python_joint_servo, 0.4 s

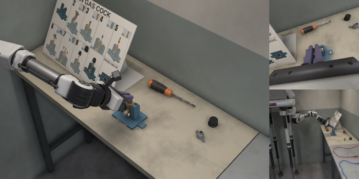R joints -54 96 92 134 -40 -75 95, 755 -95 105, 80 -7 -59, -9 -100 0, 7. Torso joints 551. Base. Camera 106 -751 1025, 52 50 -69, 69 -72 -1
arm.servo_j([-0.940, 1.681, 1.598, 2.341, -0.694, -1.301, 1.652])
arm.gripper.move(0.007)
torso.move(0.551)
base.move(0.000, 0.000, 0.000)

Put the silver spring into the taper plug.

arm.servo_j([-0.939, 1.674, 1.611, 2.342, -0.678, -1.300, 1.648])
arm.gripper.move(0.006)
